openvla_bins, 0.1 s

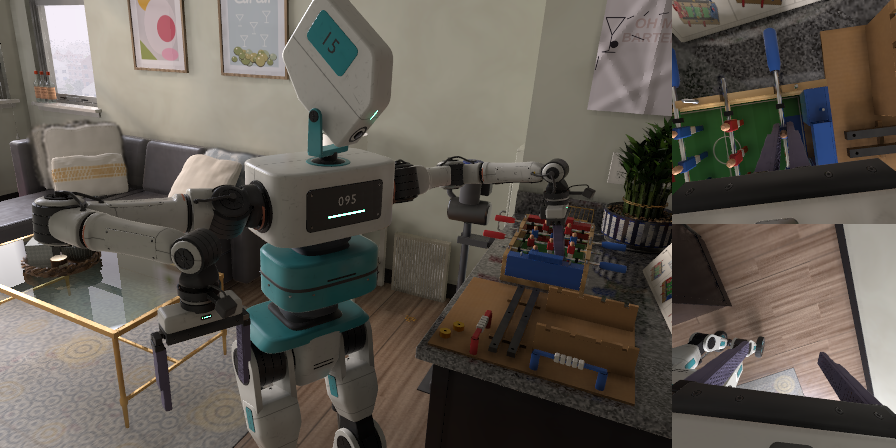R -227 286 899, -2 94 34, -83 17 -53, 128. L 650 100 1488, 15 96 24, -47 28 -84, 12. Base. Camera 655, 2 -94 -34

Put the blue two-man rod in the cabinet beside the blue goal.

128 128 128 128 128 128 255 128 128 128 130 128 129 56 128 128 128
